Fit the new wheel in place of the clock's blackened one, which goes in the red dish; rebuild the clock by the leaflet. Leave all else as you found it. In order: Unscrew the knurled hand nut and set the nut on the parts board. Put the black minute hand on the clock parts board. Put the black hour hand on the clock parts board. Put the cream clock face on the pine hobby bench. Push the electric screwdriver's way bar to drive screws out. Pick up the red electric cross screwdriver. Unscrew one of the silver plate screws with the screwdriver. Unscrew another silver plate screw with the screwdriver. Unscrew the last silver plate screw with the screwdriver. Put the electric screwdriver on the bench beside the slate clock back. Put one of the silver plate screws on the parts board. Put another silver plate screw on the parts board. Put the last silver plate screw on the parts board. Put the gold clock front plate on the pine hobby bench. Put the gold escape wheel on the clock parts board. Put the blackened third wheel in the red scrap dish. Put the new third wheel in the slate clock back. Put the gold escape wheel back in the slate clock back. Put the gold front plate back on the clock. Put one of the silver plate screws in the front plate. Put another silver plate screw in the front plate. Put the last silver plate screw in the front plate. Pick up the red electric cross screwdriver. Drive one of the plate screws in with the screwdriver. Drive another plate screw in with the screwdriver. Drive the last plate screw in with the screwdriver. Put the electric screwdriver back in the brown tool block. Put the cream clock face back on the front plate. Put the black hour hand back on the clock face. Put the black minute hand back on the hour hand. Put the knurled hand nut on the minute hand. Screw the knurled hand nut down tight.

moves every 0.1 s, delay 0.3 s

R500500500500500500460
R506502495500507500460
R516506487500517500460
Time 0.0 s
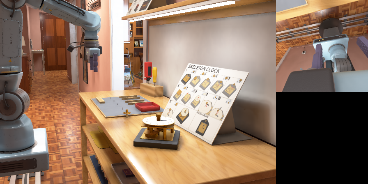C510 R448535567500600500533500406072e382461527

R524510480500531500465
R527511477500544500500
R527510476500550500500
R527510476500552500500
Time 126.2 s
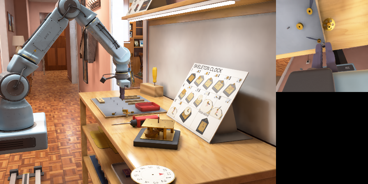C510 R478574598500600500532500405007e422468574

R474507555
R473506557
R474506556
R474506556
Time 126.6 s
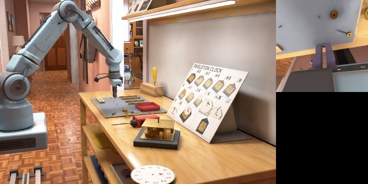C510 R467577621500600500532500405007e417471587

R475507555
R475507556
R474507557501499501500
R474506555
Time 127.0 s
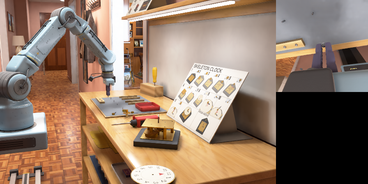C510 R455579646500600499532499405007e411478600

R475506553
R477506548
R484510533
R492512518
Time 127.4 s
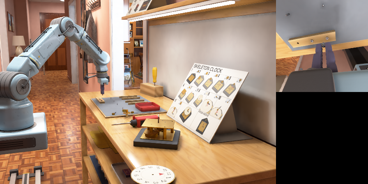C510 R444582670500600500532500405007e405488613

R497509507
hold
hold
hold
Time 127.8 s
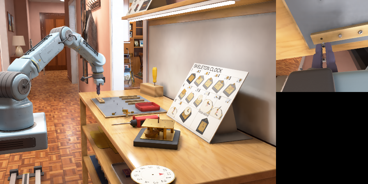C510 R437586685500600500532500405007e402499621

R501504500
R502508501
R501509501
R500508500
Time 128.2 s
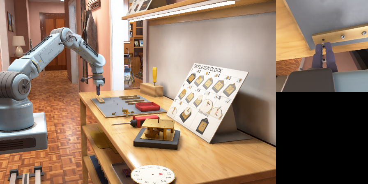C510 R437587686500600500532500405007e402499622

R500505499
R501504500
hold
R500501500
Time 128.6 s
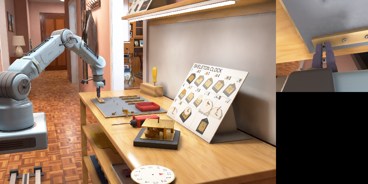C510 R437590686500600500532500405007e403501623

hold
hold
R500500500499501500510
hold
R500500500500500499500
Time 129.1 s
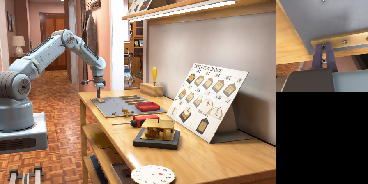C510 R437592686500600500532500405007e403502623

hold
R500500500
R500500501
R500497502
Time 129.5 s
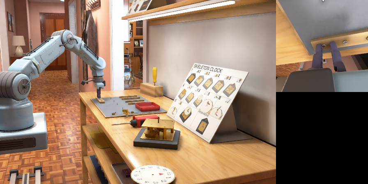C510 R437592686500600500532500405018e402502623

R500485500501499499500
R503472495502499498500
R509466480503499497500
R517469465503498495500
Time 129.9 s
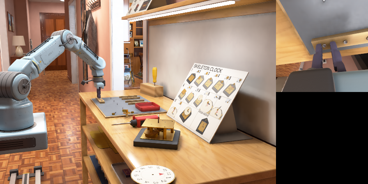C510 R437591686500600500532500405018e402502623

R523477452502496493500
R526485444501494491500
R528490442502492489500
R529489440503490487500
